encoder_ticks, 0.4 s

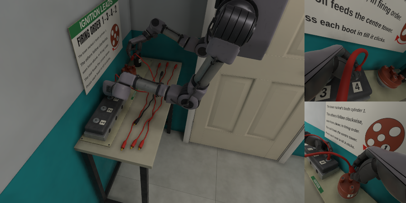R joints 16 4 95 48 -71 -24, 568 -139 982, 6 47 -88, 83 48 30, 10, tips 13 34 125, 22 60 126, 5 57 125, -12 43 56, -28 40 51. L joints 11 -7 84 40 -48 13, 579 72 914, 14 -80 -58, -99 -17 0, 9, tips 16 -33 124, 21 -58 126, 5 -57 126, -12 -43 56, -28 -40 50. Torso joints 573. Base. Camera 37 864 1647, 27 -68 -68, -93 -38 1
2230,2091,3131,2591,1237,1772,10,13,34,125,22,60,126,5,57,125,-12,43,56,-28,40,51,2169,1973,3001,2498,1506,2196,9,16,-33,124,21,-58,126,5,-57,126,-12,-43,56,-28,-40,50,573,0,0,2048

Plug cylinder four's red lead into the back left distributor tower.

2329,2110,2962,2677,1265,2020,0,19,63,113,21,45,120,5,44,118,-12,43,56,-27,40,51,2168,1973,3000,2498,1503,2197,0,21,-63,111,20,-42,119,5,-40,117,-12,-42,56,-27,-40,50,573,0,0,2048
